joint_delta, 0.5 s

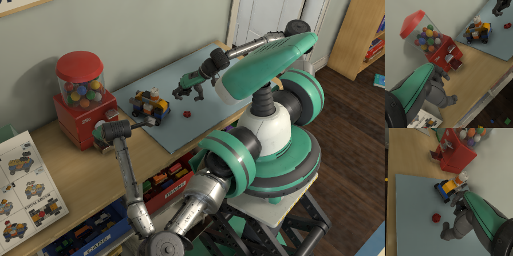R joints 125 60 -105 133 77 -54 37, 445 -78 83, 0 0 -100, 74 67 0, 28, tips 16 17 108, 16 76 107, 6 43 74, -10 41 66, -22 39 59. L joints 120 107 -78 133 102 -75 6, 394 334 178, 0 -1 -100, -93 38 0, 29, tips 15 -17 124, 15 -77 125, 6 -44 74, -10 -41 66, -22 -39 60. Torso joints 145. Base. Camera -280 829 1140, 42 -55 -72, -75 -66 6

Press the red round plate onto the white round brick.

R469496457504423536530499t501502498i500500500m501500500r500499500l500500501 L500499501499500499500501t500500500i500501500m501501500r500500500l501500500 B500500500
